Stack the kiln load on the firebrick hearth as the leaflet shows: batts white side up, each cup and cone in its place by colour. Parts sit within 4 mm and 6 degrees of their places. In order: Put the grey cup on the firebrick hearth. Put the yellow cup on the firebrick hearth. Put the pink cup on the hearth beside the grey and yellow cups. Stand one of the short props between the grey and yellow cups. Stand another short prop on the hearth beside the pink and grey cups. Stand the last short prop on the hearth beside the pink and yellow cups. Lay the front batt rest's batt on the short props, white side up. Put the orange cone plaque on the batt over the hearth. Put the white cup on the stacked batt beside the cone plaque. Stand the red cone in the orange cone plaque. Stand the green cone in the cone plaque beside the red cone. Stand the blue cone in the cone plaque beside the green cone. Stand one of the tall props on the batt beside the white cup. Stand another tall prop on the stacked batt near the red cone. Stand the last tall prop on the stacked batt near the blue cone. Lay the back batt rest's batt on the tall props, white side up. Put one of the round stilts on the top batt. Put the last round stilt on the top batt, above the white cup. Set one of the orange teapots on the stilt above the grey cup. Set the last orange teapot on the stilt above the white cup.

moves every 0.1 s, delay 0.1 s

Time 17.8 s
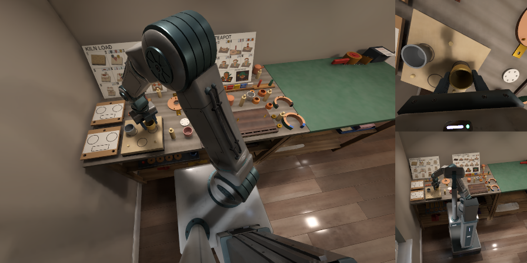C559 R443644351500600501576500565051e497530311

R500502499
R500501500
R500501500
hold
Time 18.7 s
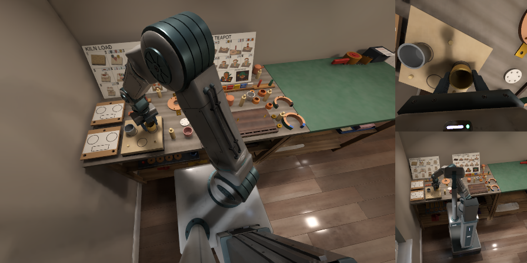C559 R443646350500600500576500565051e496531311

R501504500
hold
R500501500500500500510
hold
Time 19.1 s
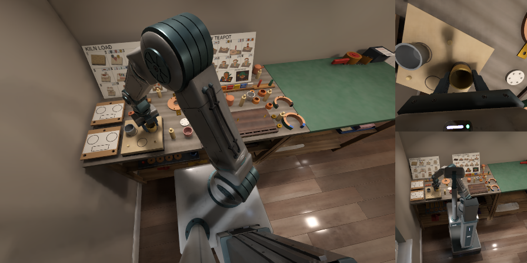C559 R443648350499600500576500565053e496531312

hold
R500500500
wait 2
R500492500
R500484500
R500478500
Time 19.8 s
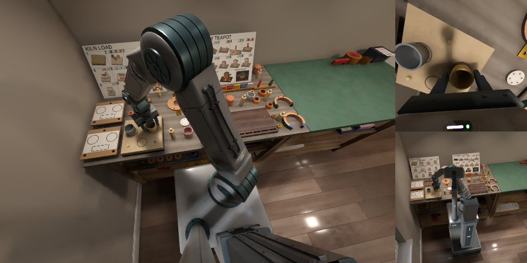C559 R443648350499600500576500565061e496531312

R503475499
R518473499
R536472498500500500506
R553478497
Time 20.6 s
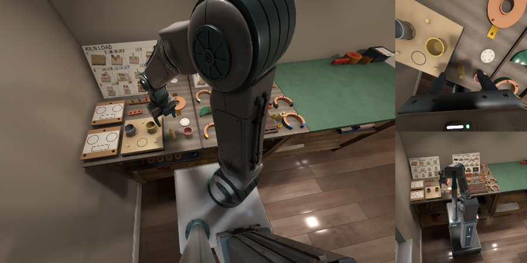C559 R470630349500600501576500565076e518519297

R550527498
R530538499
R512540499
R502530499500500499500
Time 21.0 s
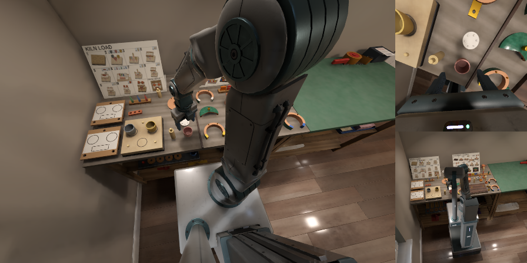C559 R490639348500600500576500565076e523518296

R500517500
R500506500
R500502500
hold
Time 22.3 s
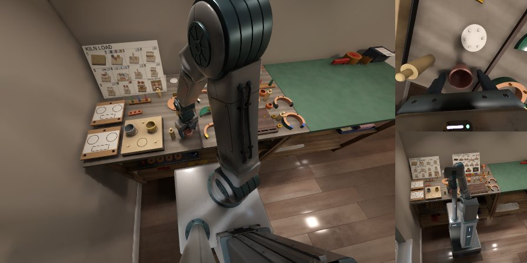C559 R491657347500600500576500565076e514524310

R500499500500500500472
hold
hold
hold
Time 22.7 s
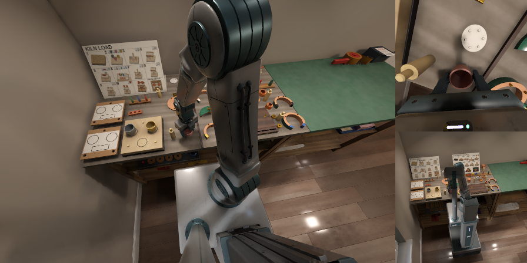C559 R491657347500600500576500565051e514524310

hold
R501500500500500500495
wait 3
R500488500
R499475500
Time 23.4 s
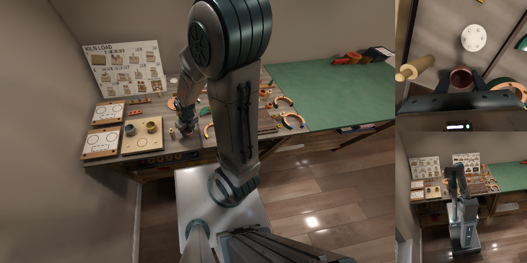C559 R491657347500600500576500565051e514524310

R499460500
R498450500
R491444498
R481447494
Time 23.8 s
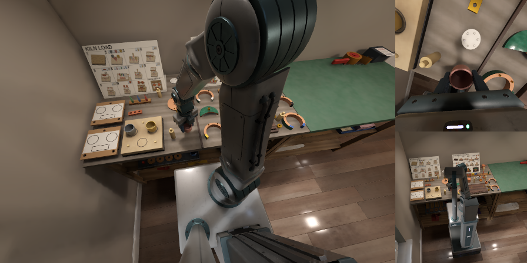C559 R491642347500600500576500565051e522519298

R463467489
R447489485
R439503482
R438508481500499500500
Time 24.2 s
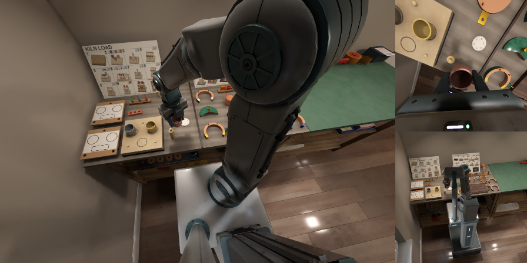C559 R476627343501600500576499565051e523517291

R439510481
R439511482e463512513
R440514482
R445519482
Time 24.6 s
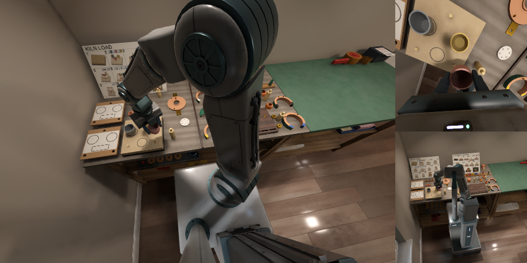C559 R451631336501600501576499565051e510521298

R460527488
R477531493
R491523498
R497513500
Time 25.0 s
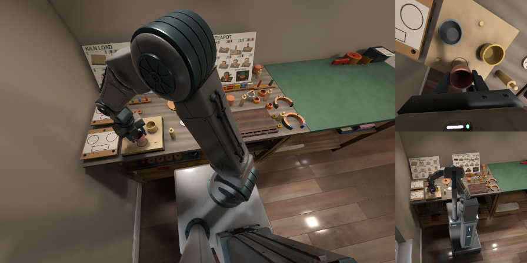C559 R433641330501600501576499565051e495528303

R500505500
R500502500
R500501500
hold
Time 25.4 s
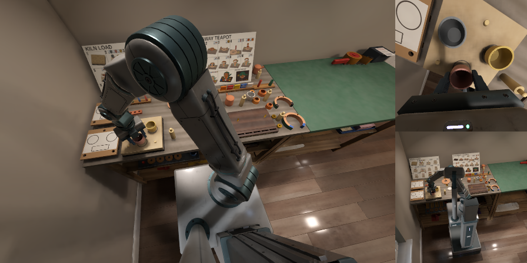C559 R432644330501600501576499565051e493530304

hold
hold
R501504501
R502508502
R501507501
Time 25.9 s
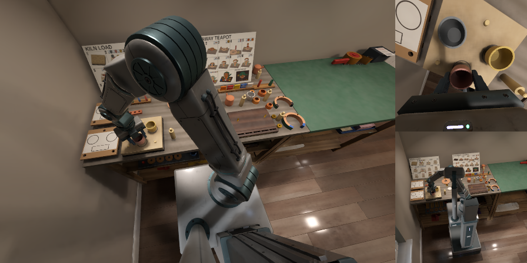C559 R432645330501600501576499565051e492530304

R500504500
R500502500
R501501500500500500510
hold
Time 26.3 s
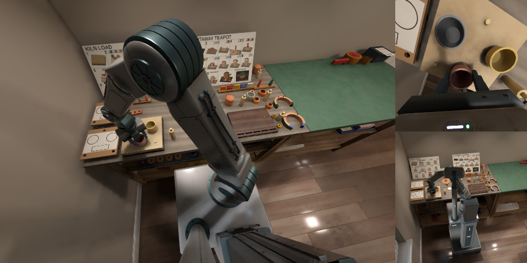C559 R432647331501600501576499565051e491531305

R500501500
hold
hold
hold
R500492500
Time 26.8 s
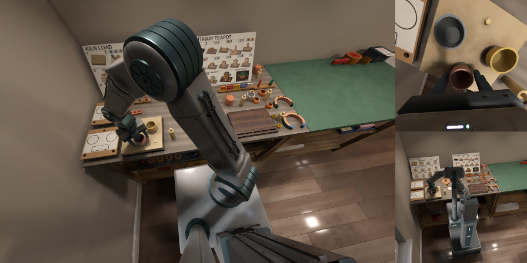C559 R432648331501600501576499565061e491531305

R500485500
R500478500
R502476502
R514474511500502501500
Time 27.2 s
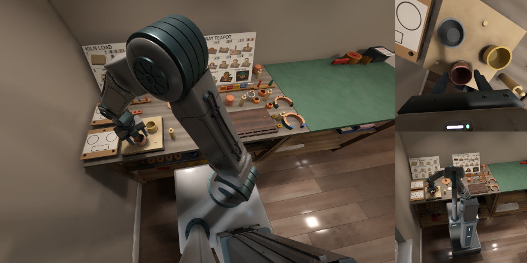C559 R432642331501600501576499565061e494529303

R529475522501504502496
R542481532503505502500
R548490537504506502493
R551496540504507502500
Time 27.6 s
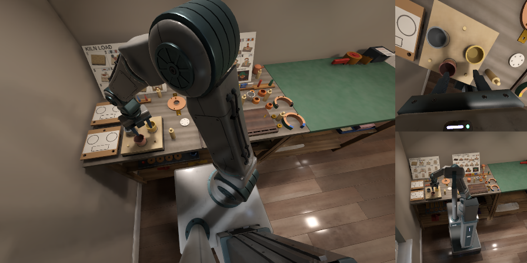C559 R443632339498600503579500562057e505524301

R553498540504507503500
R553500540505508503500
R553501540505508503500
R553502540505509503500
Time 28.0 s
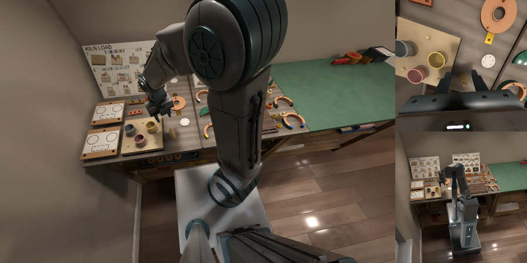C559 R462631353495600508584500554050e515520300

R553502541506509502500
R553502541506509502500
R552501540506510502500
R554501540507510502500
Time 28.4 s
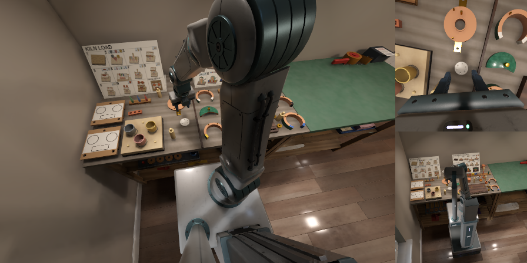C559 R487632373492598518591500542050e522520302

R553501540507510502500
R554502540507511502500
R554502541507511502500
R554502540508510501500
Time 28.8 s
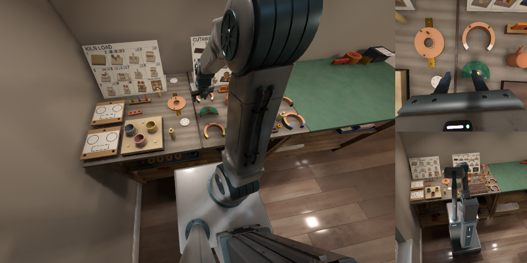C559 R510633389492596528596500527050e527521308

R553501541508510501500
R553501540508511501500
R554501540507511501500
R555501540507510500500
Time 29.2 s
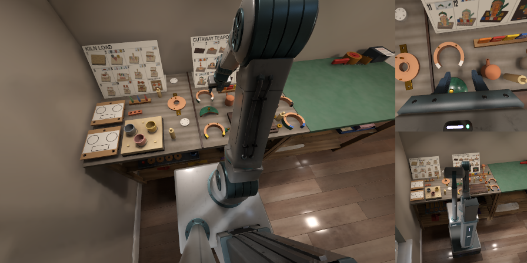C559 R532634407495592539599500512050e533524317

R554502540508510500500e516514525
R554502539508510500500
R554501539507510500500
R554501540507510499500
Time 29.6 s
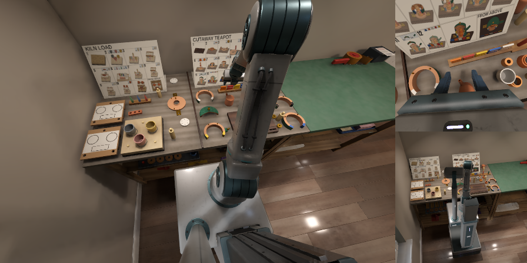C559 R555634423501587549600500498050e540530327

R554501540507509499500
R553501539506509499500
R554501539506509499500
R553502539506508499500
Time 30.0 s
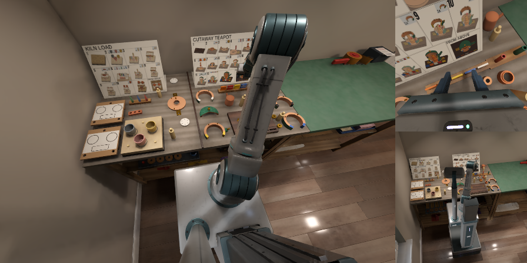C559 R579634440509583555599500484050e549539338

R553503539506507499500
R553504539506507498500
R551506539505506498500
R543508533504505499500
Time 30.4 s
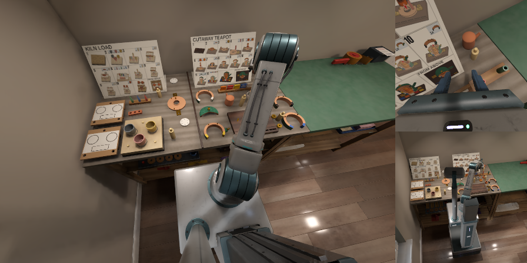C559 R602635457517578560596500473050e558554350

R534510526503504499500
R520508516
R508507508501501499500
R502503503
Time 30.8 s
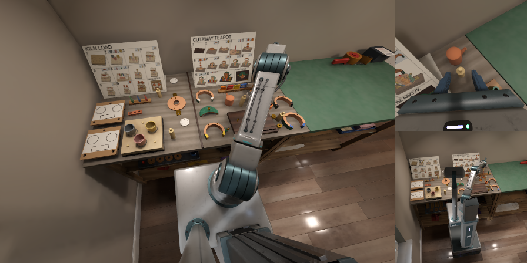C559 R617639468521576562595500467050e565569357

R500501501501500500500
hold
hold
hold
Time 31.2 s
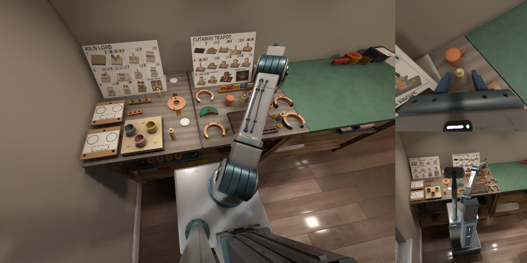C559 R618640469522575563594500467050e566571358

hold
hold
R501509511
R502519520
R502530517500500500500
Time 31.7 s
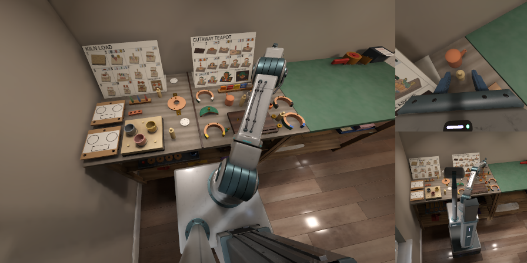C559 R618642472522575563594500467050e566573359

R501529507
R500521501
R500513500
R500506500
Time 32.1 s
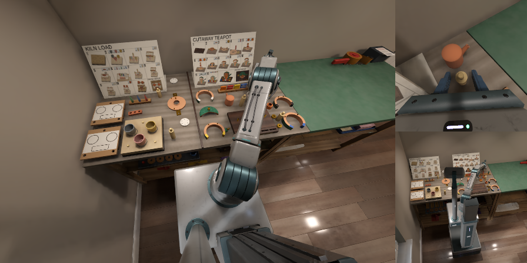C559 R618653475522575563594500467050e568585363

hold
hold
R500500500500500500466
hold
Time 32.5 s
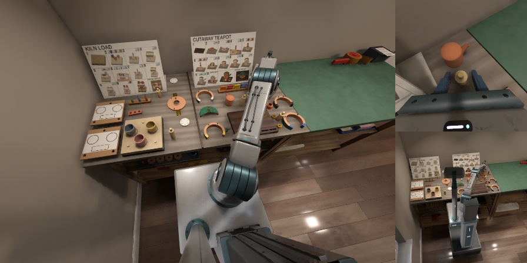C559 R618654475522575563594500467048e568585363

hold
hold
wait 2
R500488500
R500475500
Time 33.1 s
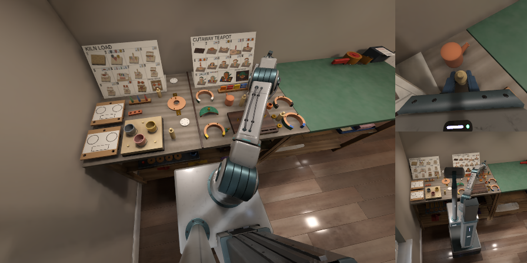C559 R618654475522575563594500467025e568585363

R499458500500496500500
R494450498500492500500
R481450490500488500500
R464460481500486500500
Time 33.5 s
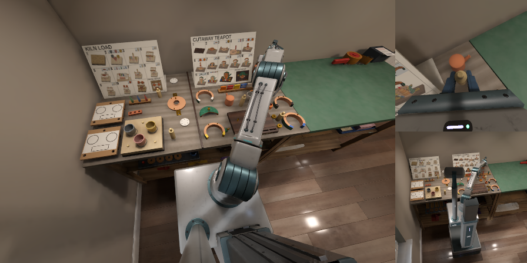C559 R617639474519575564596500472025e568578360

R450477474500485501500
R443493469500484501500
R440502467500482500500e498460470
R438503467500481500500
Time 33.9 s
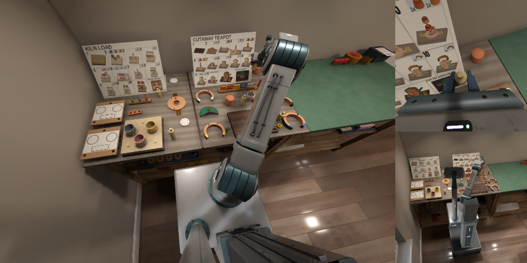C559 R598628464504574567600500494025e567556348

R438503467499480501500
R439503466499479501500
R439502466500479501500
R438502466500478500500
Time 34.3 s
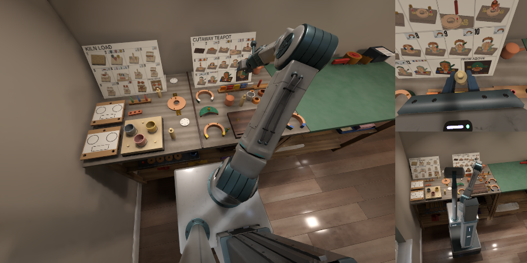C559 R572629450485574565597500522025e568544337

R438503466500477500500
R439503465500477501500
R439503465500477501500
R439502465500476501500
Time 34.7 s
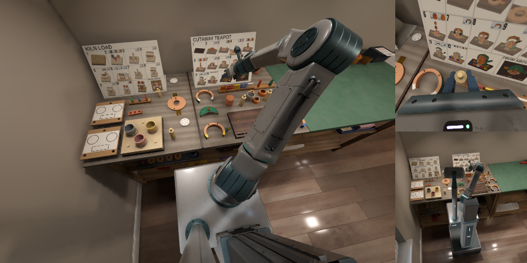C559 R543631434463574556583499556025e571539329

R438502465500476500500
R439503464500476500500
R439503464499476500500e493499503
R440503464499477501500e490500506
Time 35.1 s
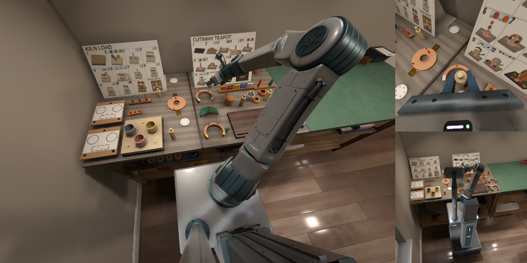C559 R517632418447574540559499581025e572538327

R440502464500477501500
R441502463500477500500
R441502464500477500500
R441502464500478500500
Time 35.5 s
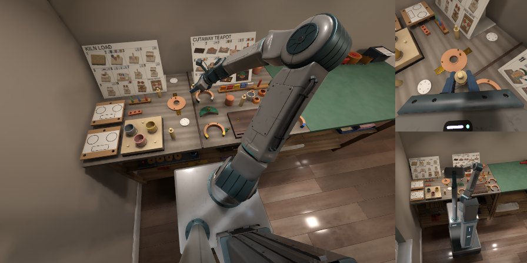C559 R492633403437575520529499596025e567538330

R442503464500479500500
R442503463500479500500
R442502463500480500500
R443502464500481500500
